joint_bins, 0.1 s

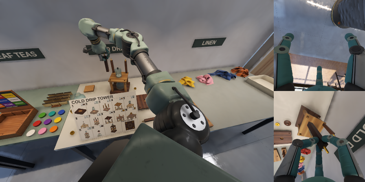R joints 107 40 -101 49 110 -108 101, 657 -507 393, 21 -38 -90, 45 -78 43, 14, tips 0 -11 144, 15 7 145, -15 7 145. L joints 110 26 67 127 32 109 79, 96 540 373, 0 0 -100, 0 -100 0, 142, tips 0 82 147, 71 -41 147, -71 -41 147. Torso joints 415. Base. Head -57 43. Camera 72 -68 695, 40 -61 -69, -84 -55 0

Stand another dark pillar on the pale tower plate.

125 129 124 131 126 136 129 0 128 128 128 128 128 128 128 128 128 128 128 128 128 128 128 128 255 128 128 128 128 128 128 128 128 128 128 128 128 128 128 128
